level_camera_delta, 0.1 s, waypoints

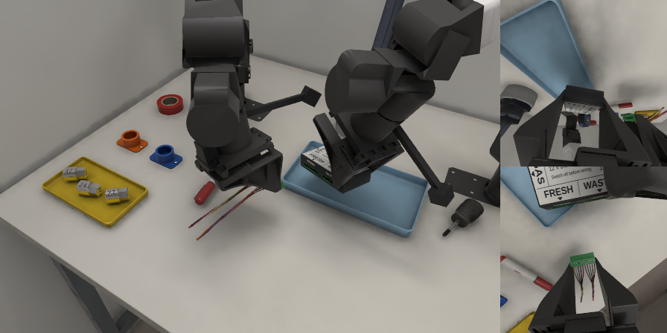R 29 415 419, 20 97 -14, 52 -23 -82, 38. L 164 419 429, -25 90 35, -86 -5 -50, 60. Camera 511, 0 68 74, 100 0 0

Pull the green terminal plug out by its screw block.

R501499500500500499490 L499500500499500501490
